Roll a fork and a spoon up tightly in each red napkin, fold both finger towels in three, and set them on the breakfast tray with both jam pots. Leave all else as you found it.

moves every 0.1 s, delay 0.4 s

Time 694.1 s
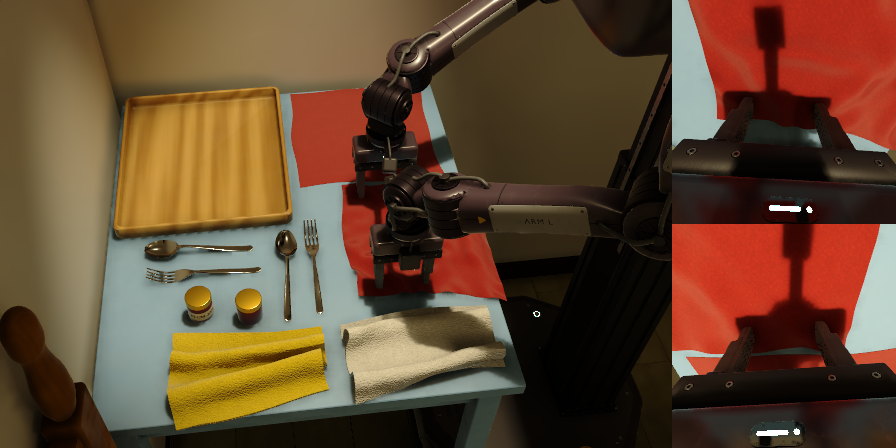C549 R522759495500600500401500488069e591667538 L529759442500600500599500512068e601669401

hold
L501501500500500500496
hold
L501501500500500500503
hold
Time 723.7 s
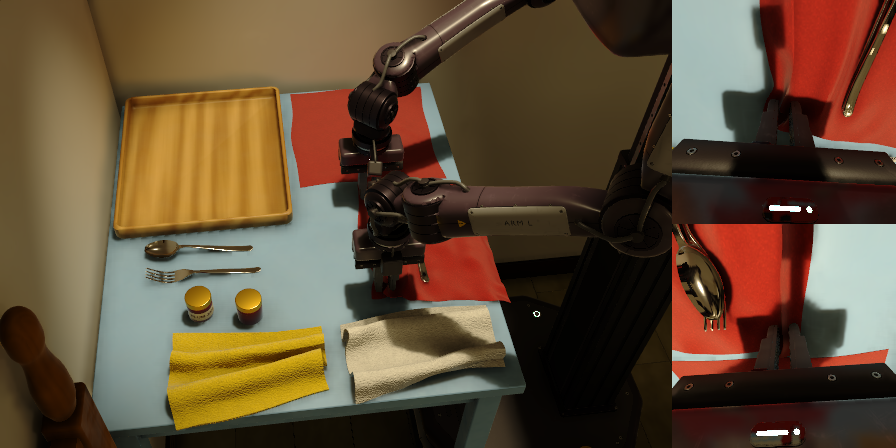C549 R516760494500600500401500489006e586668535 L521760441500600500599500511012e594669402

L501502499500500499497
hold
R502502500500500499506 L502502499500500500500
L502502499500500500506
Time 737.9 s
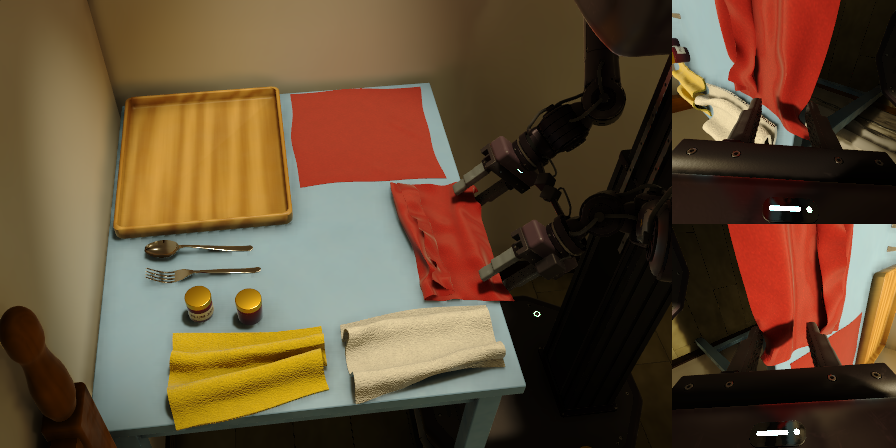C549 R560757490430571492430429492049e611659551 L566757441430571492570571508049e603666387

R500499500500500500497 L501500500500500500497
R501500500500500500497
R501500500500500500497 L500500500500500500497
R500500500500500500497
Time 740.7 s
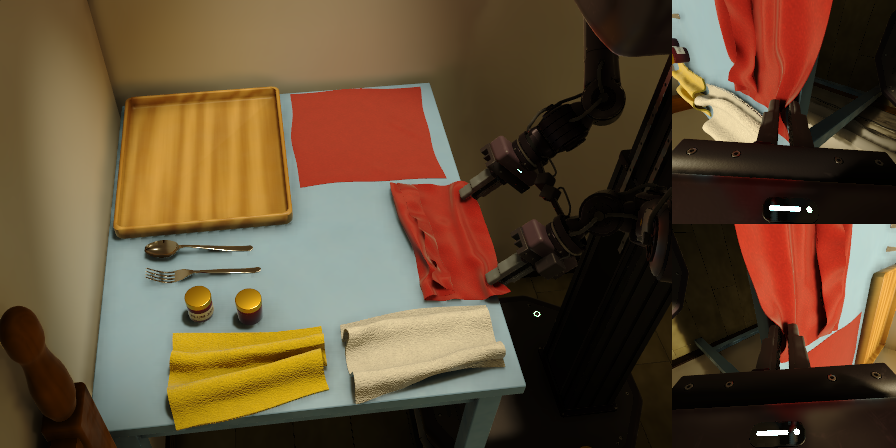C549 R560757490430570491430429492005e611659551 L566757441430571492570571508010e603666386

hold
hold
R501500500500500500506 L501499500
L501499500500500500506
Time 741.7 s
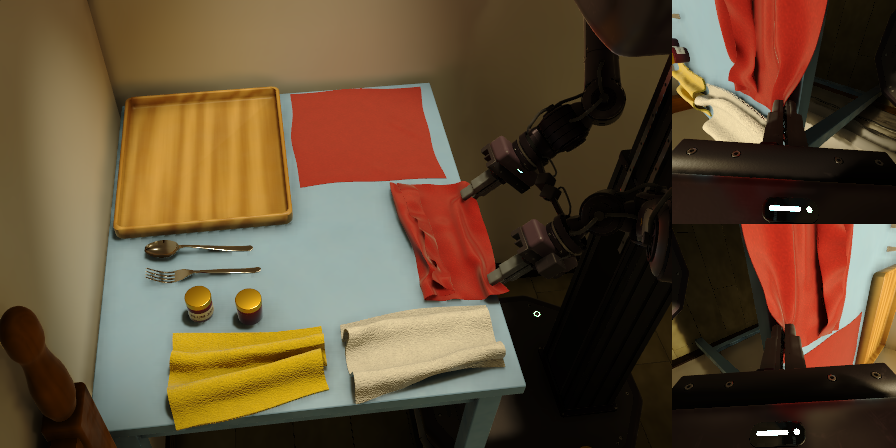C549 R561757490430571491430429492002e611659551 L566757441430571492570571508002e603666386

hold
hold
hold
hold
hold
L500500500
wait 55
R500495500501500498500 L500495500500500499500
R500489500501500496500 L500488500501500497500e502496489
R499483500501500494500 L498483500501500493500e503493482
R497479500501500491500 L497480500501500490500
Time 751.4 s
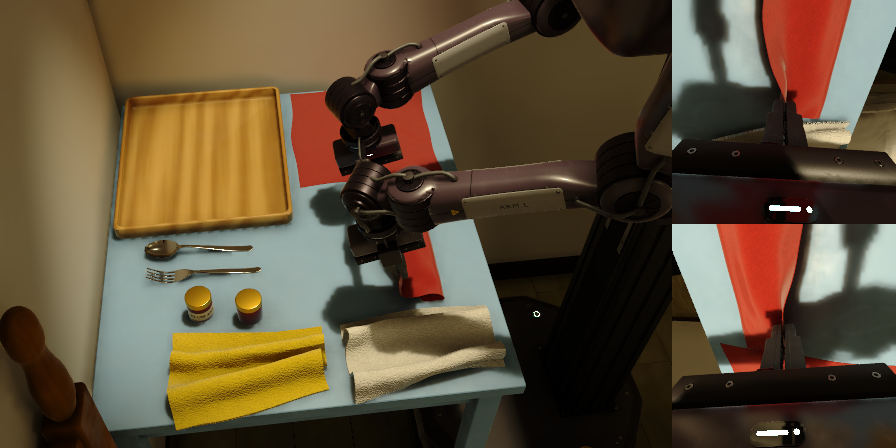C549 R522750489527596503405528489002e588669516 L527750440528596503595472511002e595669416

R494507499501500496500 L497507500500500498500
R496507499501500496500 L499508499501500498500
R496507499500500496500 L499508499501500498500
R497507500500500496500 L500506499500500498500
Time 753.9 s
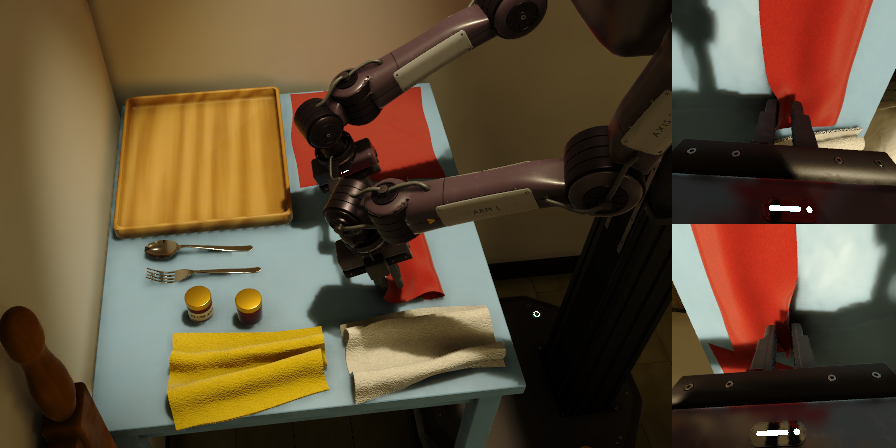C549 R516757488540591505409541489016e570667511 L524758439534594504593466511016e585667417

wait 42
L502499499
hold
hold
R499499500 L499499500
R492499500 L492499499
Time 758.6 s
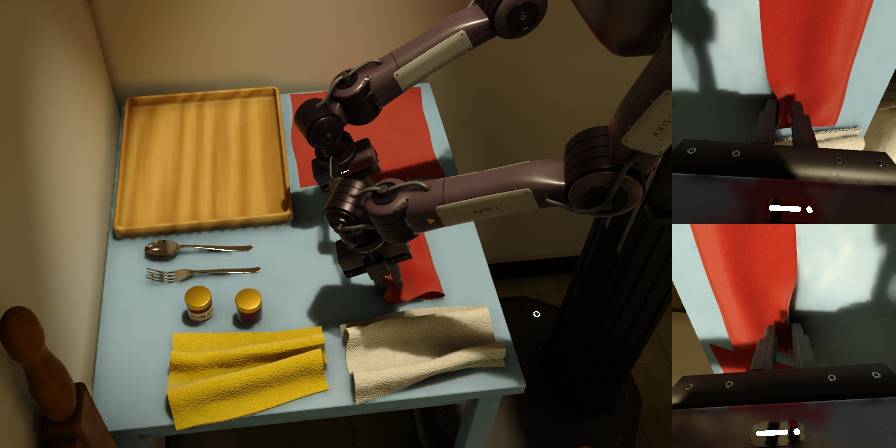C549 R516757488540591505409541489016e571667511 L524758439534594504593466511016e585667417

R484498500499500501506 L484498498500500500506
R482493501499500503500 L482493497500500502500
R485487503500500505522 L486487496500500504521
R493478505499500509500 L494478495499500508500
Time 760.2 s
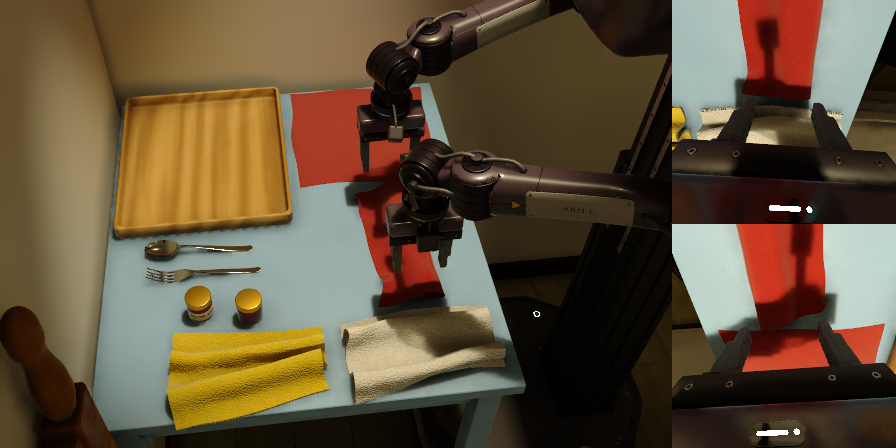C549 R525741495503600501401503488075e605667529 L534741437503600500599497512063e614668402

hold
hold
hold
hold
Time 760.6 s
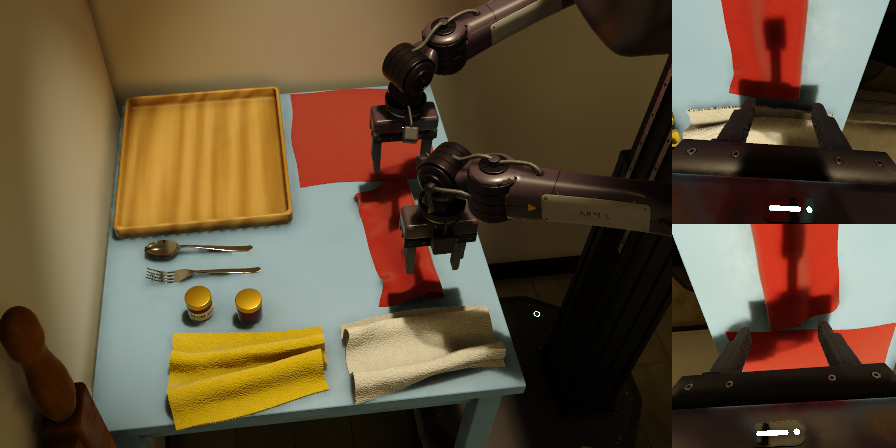C549 R530743496500600500401500488075e609665533 L539743437500600500599500512063e618667398

hold
hold
R501507500 L501507500500500500497
R501514500500500500497 L502514500
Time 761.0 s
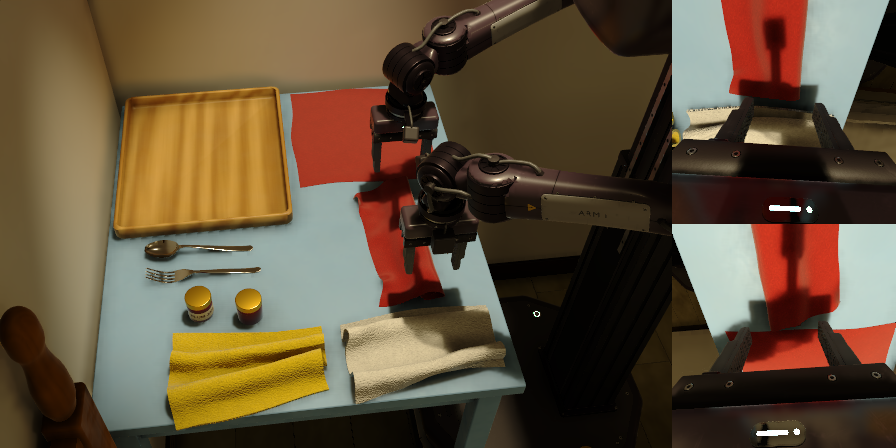C549 R530743496500600500401500488075e609665533 L539743438500600500599500512066e618667398

R501520500 L503520500
R501523500 L503523500
R501522500 L502522500500500501497
R501519500 L501519500500500501497
R501515500e495502496 L502516500
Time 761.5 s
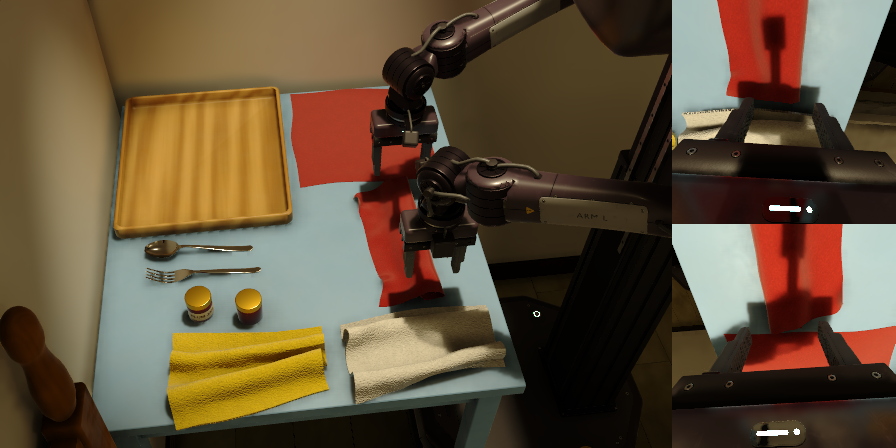C549 R530746496500600500401500488075e608665533 L540746438500600500599500512066e617667398

R501513500 L501513500
R501509500 L501509500
R501505499 L501505500
R501502500 L501502500
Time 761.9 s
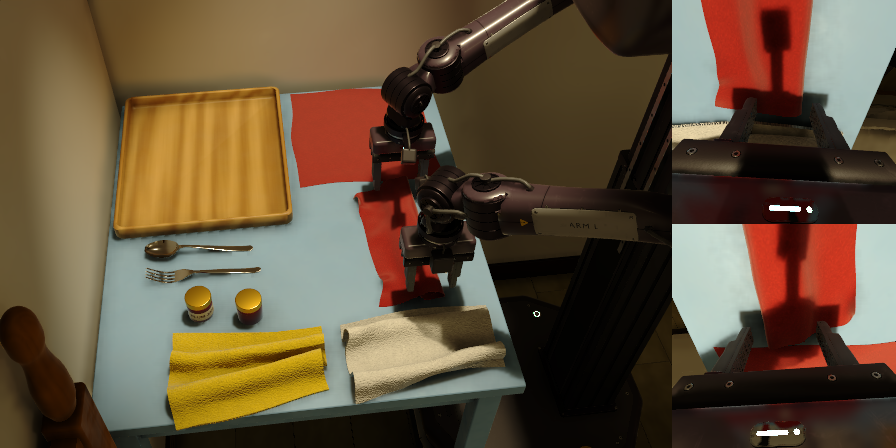C549 R530755496500600500401500488072e605666533 L540754437500600500599500512060e614667397

L501501500
hold
hold
hold
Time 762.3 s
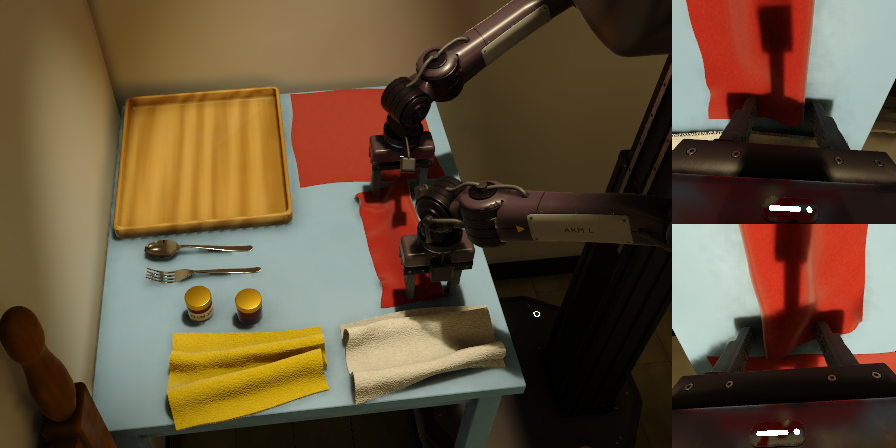C549 R530760496500600500401500488072e603667532 L540760438500600500599500512060e612668397

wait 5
R501501500500500499497 L501501500500500499497
hold
hold
hold
hold
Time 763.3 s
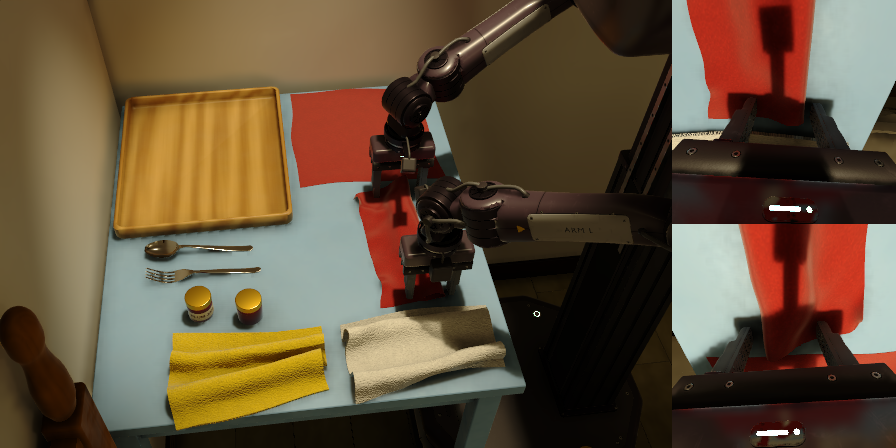C549 R530760496499600500401499488072e603667533 L540760438499600500599501512060e612668397

R502501500500500499497 L502501500500500500497
hold
R502501501500500500496 L502501500500500499497
hold
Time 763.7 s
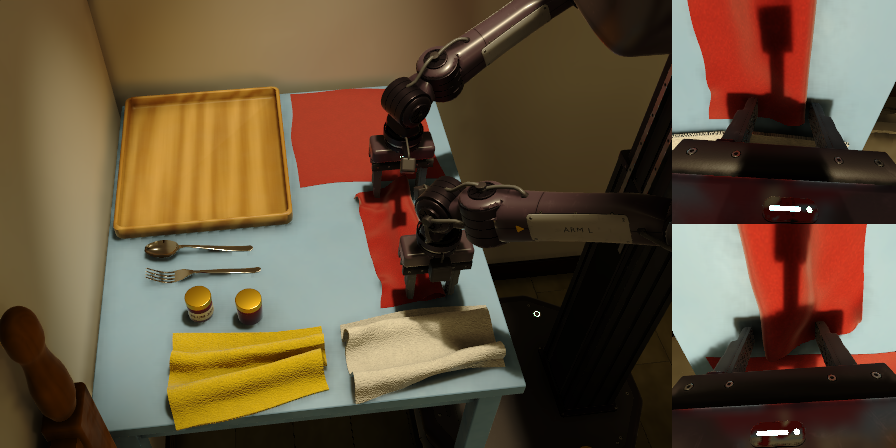C549 R530760496499600500401499488069e603667532 L540760438500600500599500512057e612668397

hold
R502501500500500499497 L503501500500500500497
hold
R502501500500500499497 L502501499500500499497
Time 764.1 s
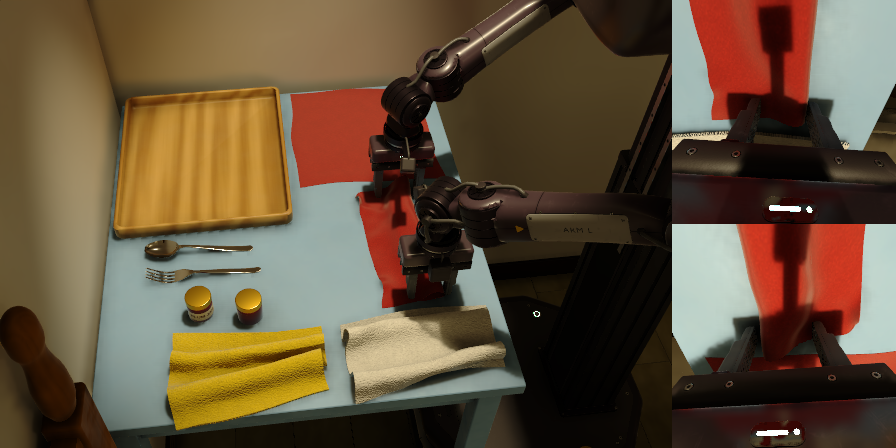C549 R530760496499600500401499488062e603667533 L540760438500600500599500512051e612668397

hold
R502501501500500499497 L502501500499501500497
hold
R502501500501500499497 L502501499500500499500
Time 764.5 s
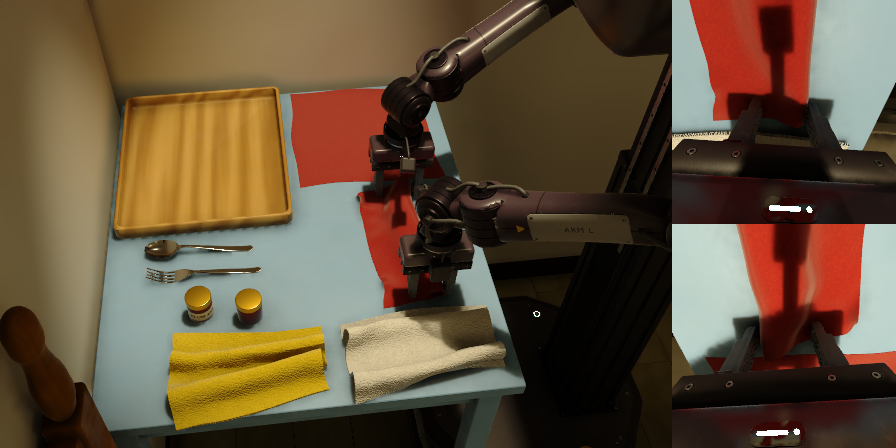C549 R530760496499600500401499488059e603667532 L540760438499600500599501512048e612668397

hold
hold
R502501500500500500497 L502501500500500500497
hold
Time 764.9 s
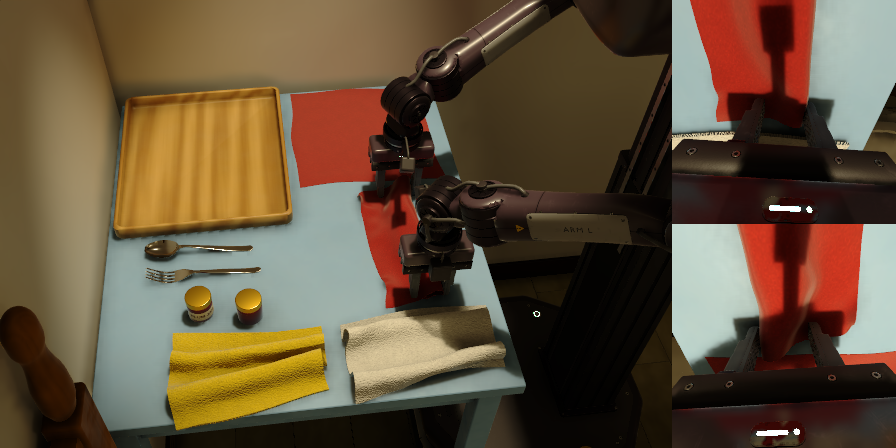C549 R530760496499600500401499489051e603667532 L540760438499600500599501511043e612668397

R503501501500500499497 L502501499500500500497
hold
R502501500500500499497 L502501500500500499497
R502501500
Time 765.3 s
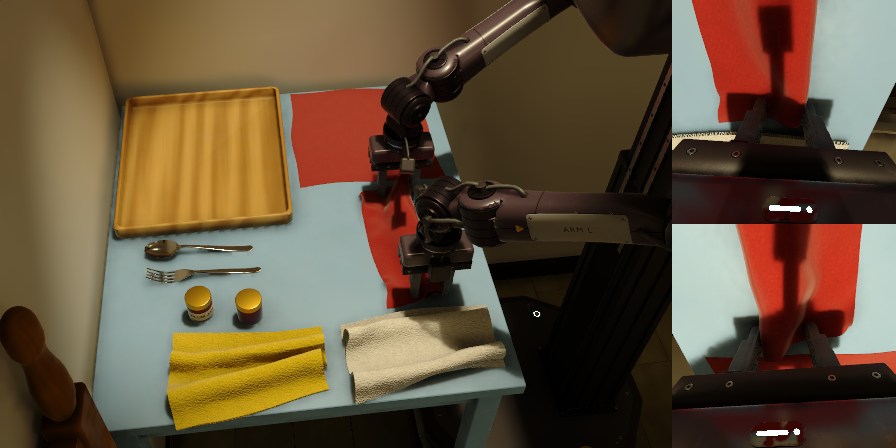C549 R529760496499600500401499489048e603667533 L540760438499600500599500512040e612668397

hold
R502501500500500500497 L502501499499500500497
hold
R503501501500500499497 L503501500500500499497
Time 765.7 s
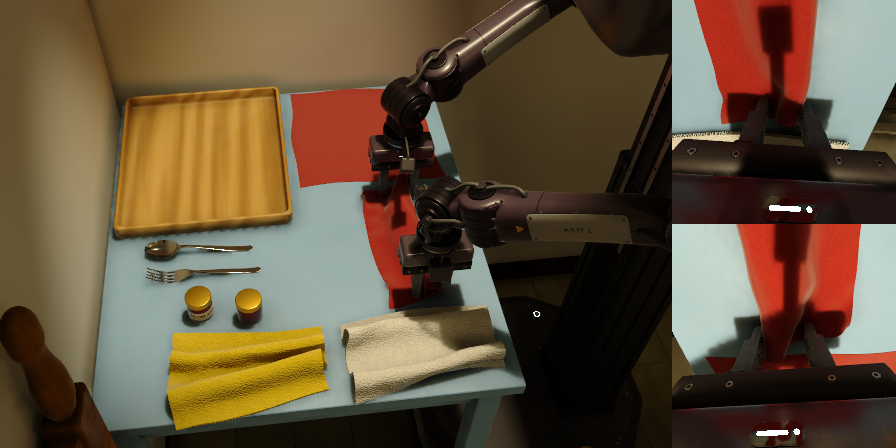C549 R530760496499600500401499489042e603667532 L540760438499600500599500512034e612668397

hold
R502501500500500499497
hold
hold
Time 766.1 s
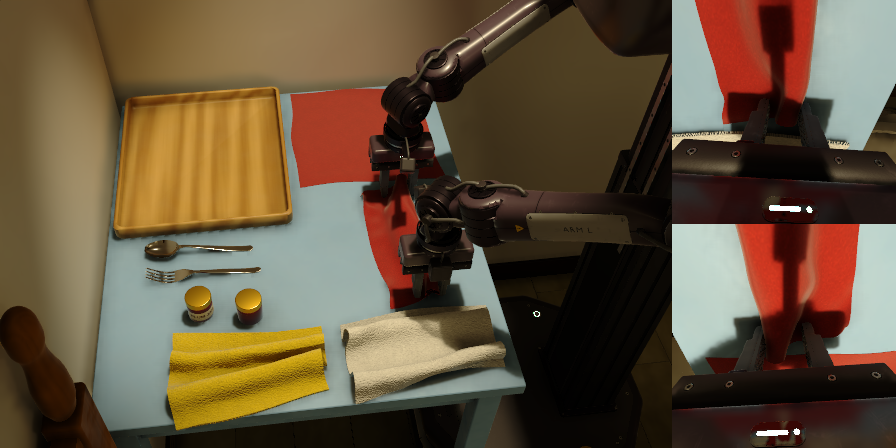C549 R530760496499600500401499489036e603667533 L540760438499600500599501512029e612668397

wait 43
R502501500500499500497 L502501499500500500497
hold
hold
R502501500500500499497
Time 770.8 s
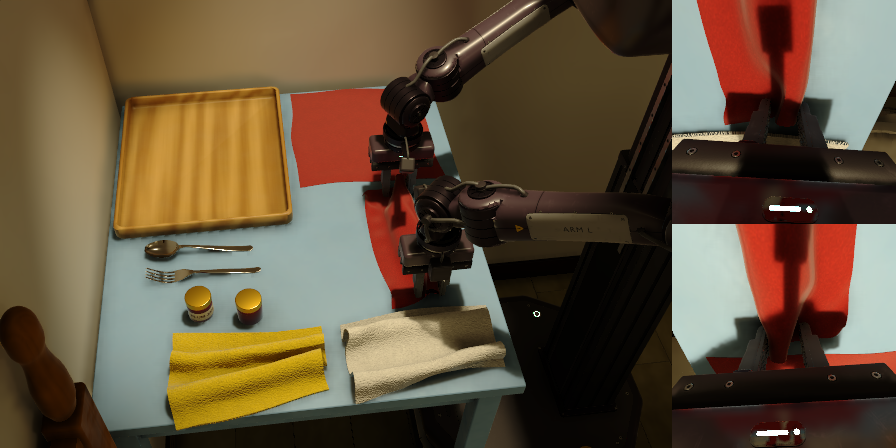C549 R530760496500600500401500489033e603667532 L540760438500600500599500512029e612668397

L502502499500500499497
R502501501500500500497
L502502500500500500497
R502501500501500499497
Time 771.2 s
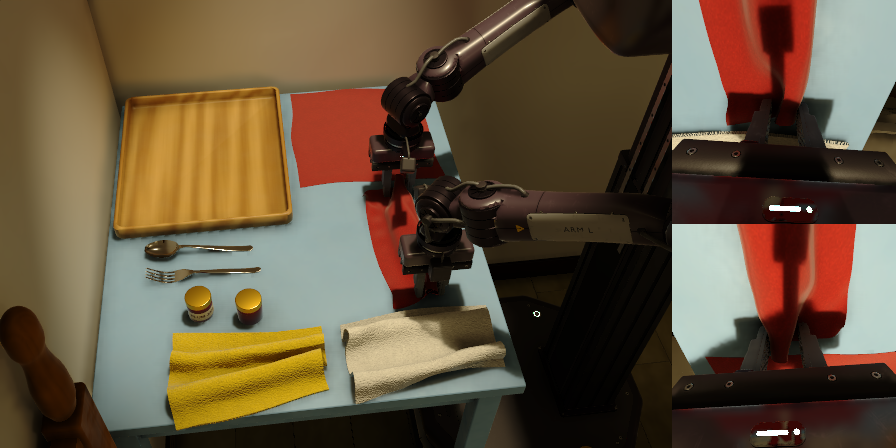C549 R530760496499600500401499488028e603667533 L540760438499600500599501512027e612668397

hold
hold
hold
hold
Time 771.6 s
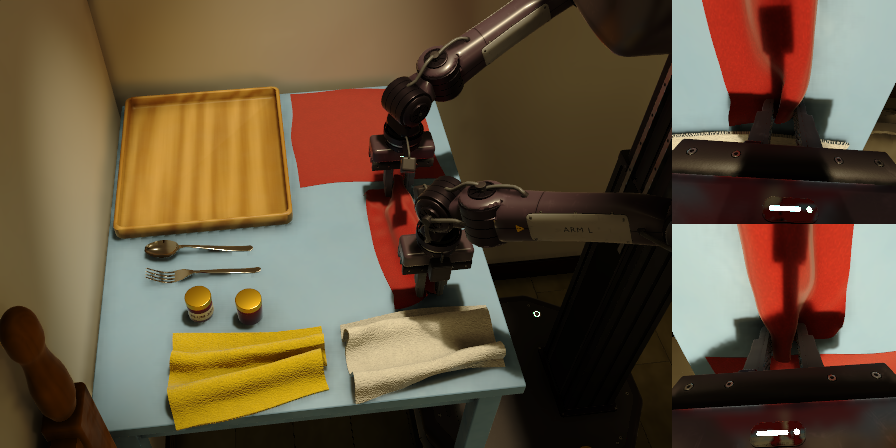C549 R530760496499600500401499488023e604667533 L540760438499600500599501512022e612668397

hold
R502501501500500500497 L503502499500500499497
hold
hold
L503502499499501499497
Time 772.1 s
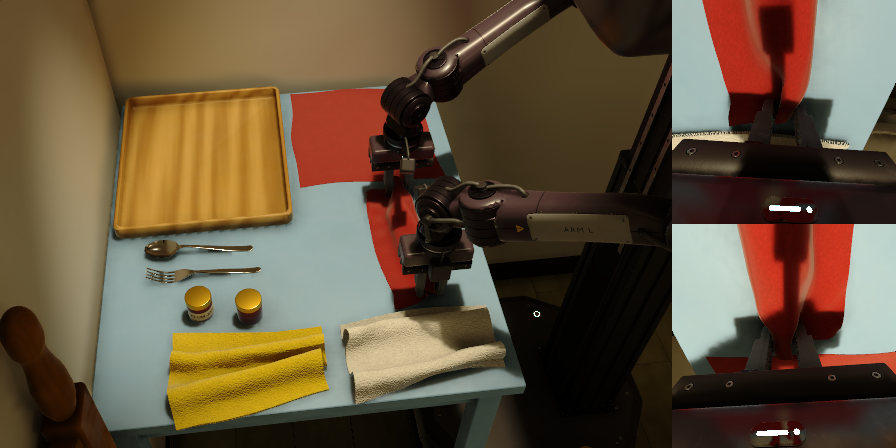C549 R530760496500600500401500488023e603667533 L540760438499600500599501512022e612668397

L503502499499501499497
L503502500500500500497
R502502501500500499497 L503502500500500500497
hold
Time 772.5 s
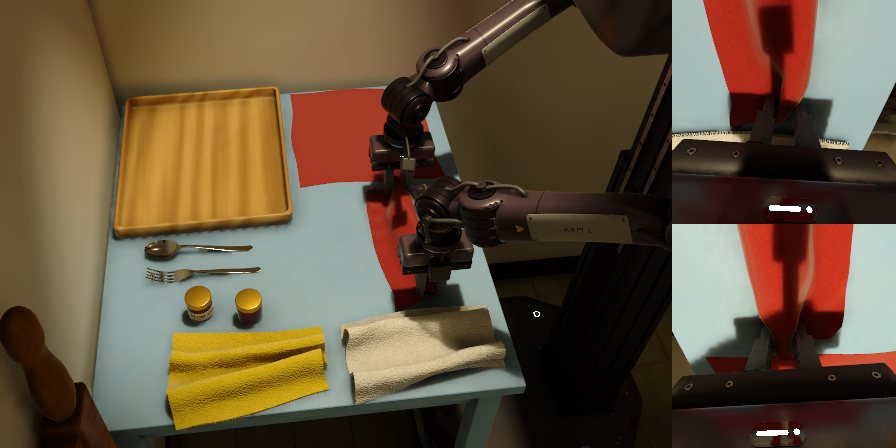C549 R530760496499600500401499488023e603667533 L540760438499600501599500512020e612668397

R502501501500500499497 L502502499500500499497
hold
R502502500501500500497 L503502499500500499497
hold
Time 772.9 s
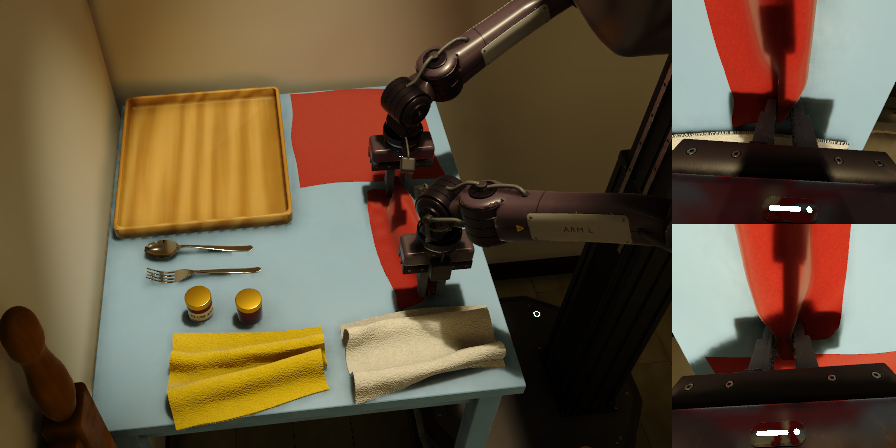C549 R530760496499600500401499488019e603667532 L540760438499600500599501512016e612668397

R503501501500500499497 L503502499499500500497
R503501501500500499500
R502502501500500499497 L502502499500500499497
R502502501500500500497 L502502499500500499500
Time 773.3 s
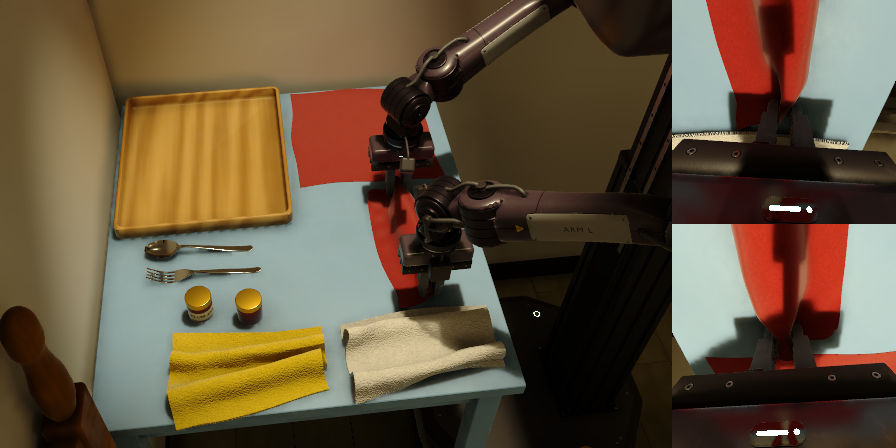C549 R530760496499600500401499489016e603667532 L540760438500600501599500512012e612668397

hold
R502502501501500499497
hold
R502502501500499499497
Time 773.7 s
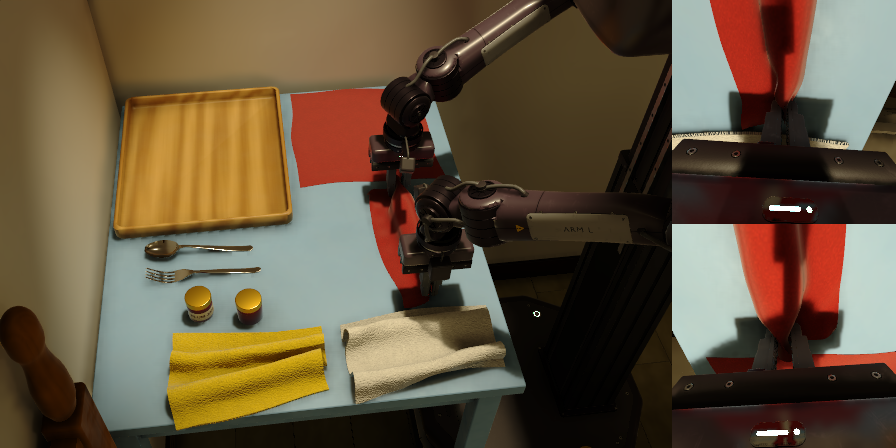C549 R530760496500600499401499489013e603667532 L540759438500600501599500512005e612668397

hold
R502502501501500500500
hold
R502502502500500500497
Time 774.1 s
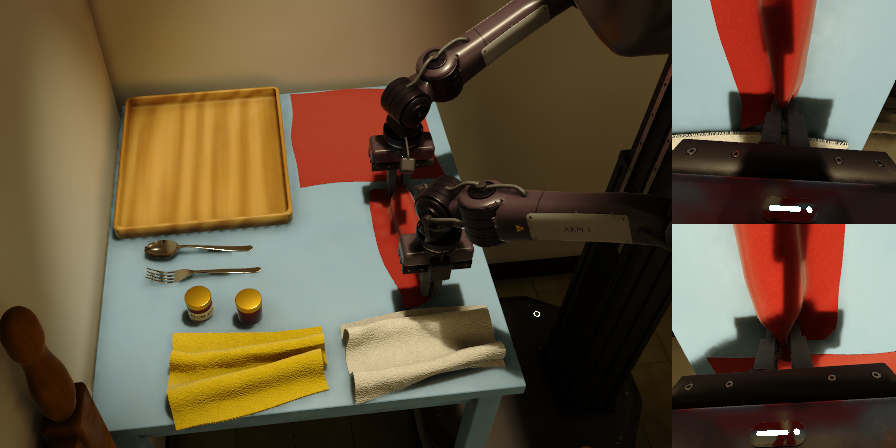C549 R530760496500600500401500489011e603667532 L540759438500600501599500512005e612668397

hold
hold
hold
R502502501501500499497
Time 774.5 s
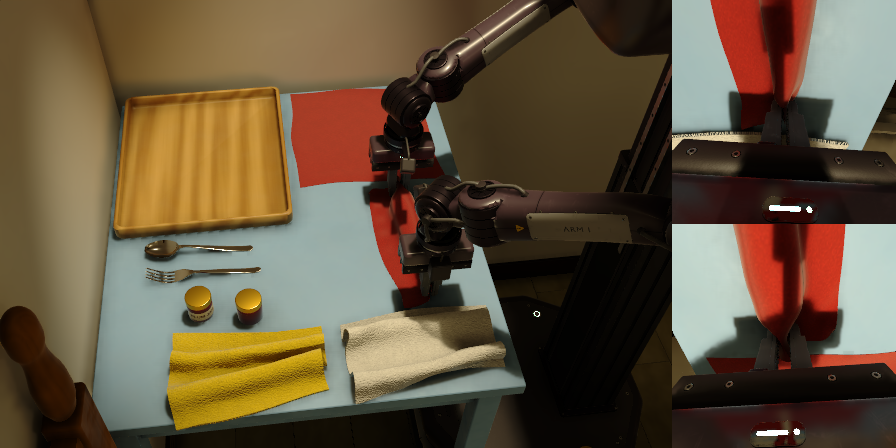C549 R530760496499600500401499489011e603667533 L540759438500600501599500512005e612668397

hold
R501502502
hold
R501500501 L502501499
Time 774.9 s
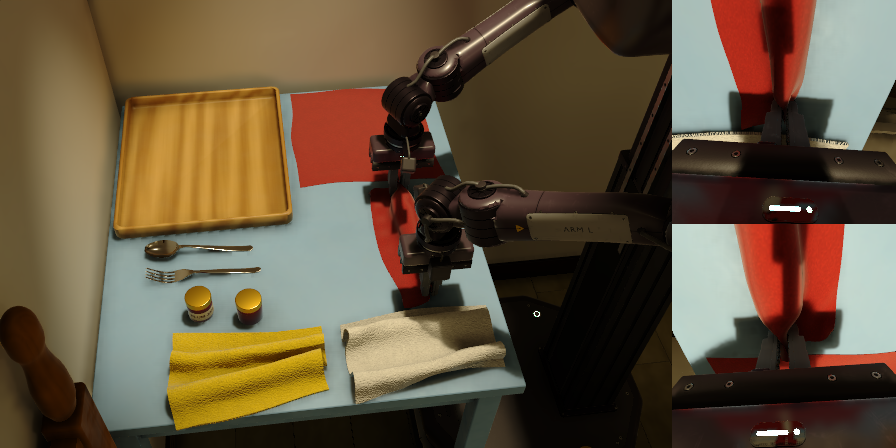C549 R530760496499600499401499488007e604667532 L540759438500600501599500512005e612668397

R501498501500500500506 L502498499
R501495501 L501495499
R501491500 L500491500
R501488500 L500488501
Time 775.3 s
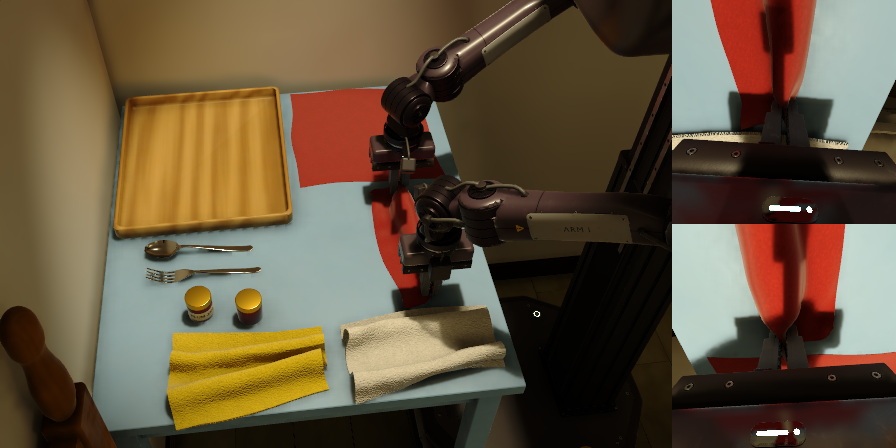C549 R530760496500600500401500488006e603667532 L540759438500600501599500512005e612668397

R500488500 L500488500
R500488500 L500488500500500500497
R500488499 L499488500
R500488500 L499488500
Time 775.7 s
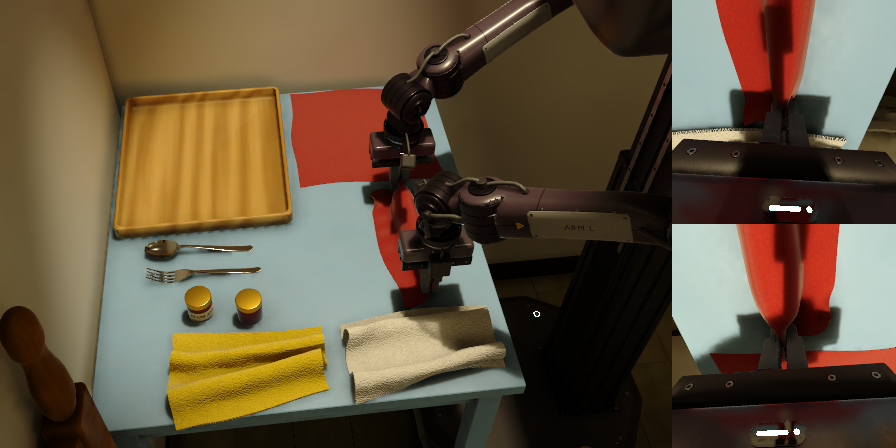C549 R530758496500600500401500489005e604667533 L540757438500600500599500512005e612668397

R500488500 L499488500500500500506
R501488500 L499489500
R501488500 L499489500
R501490500 L499490500
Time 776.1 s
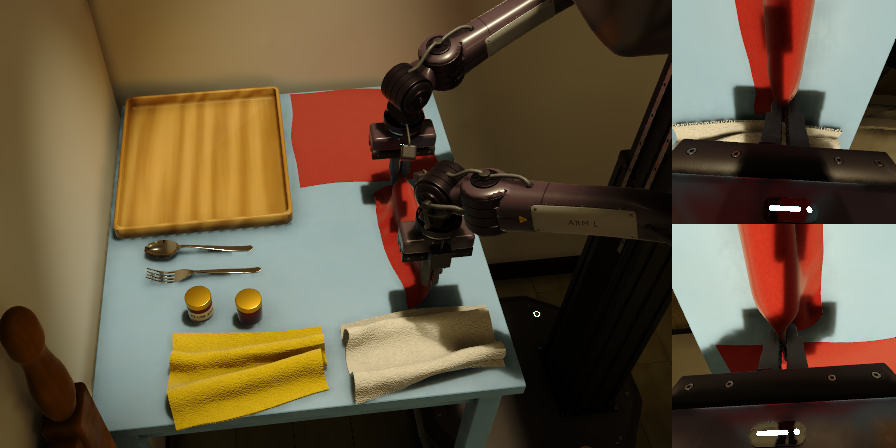C549 R530752496500600500401500489005e606666533 L539752438500600500599500512004e614667397

R500492500 L500492500
R500495500 L500495500
hold
hold
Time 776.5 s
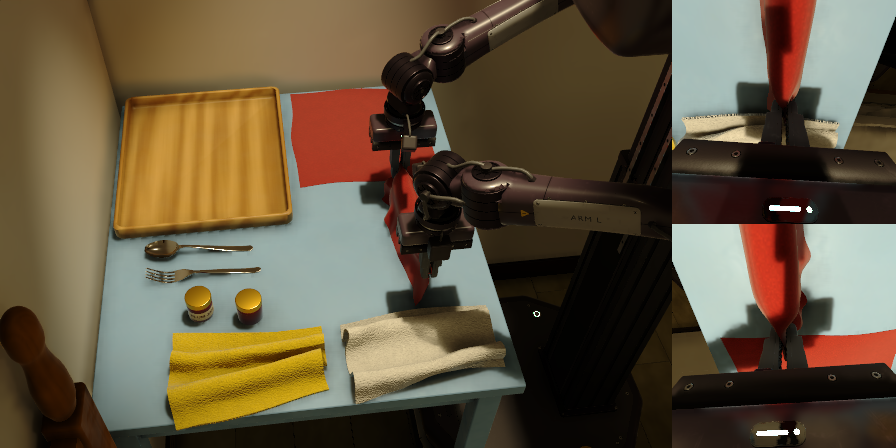C549 R530747496500600500401500489005e608666533 L539747438500600500599500512004e615667398

hold
hold
hold
hold
